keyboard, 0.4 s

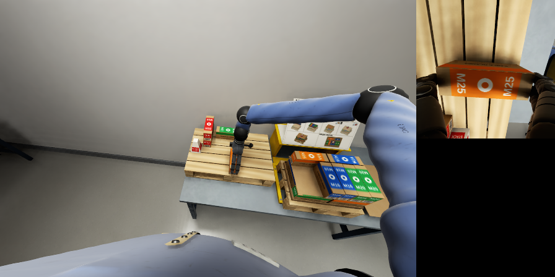R 175 826 526, 0 100 0, -14 0 -99, 152, tips 0 -104 169, 15 101 172, -15 101 172. Base. Camera 995, 0 77 64, 100 0 0

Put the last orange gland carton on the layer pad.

> d1 r14 thumb 0 17 7 index 0 -13 5 middle 0 -13 5
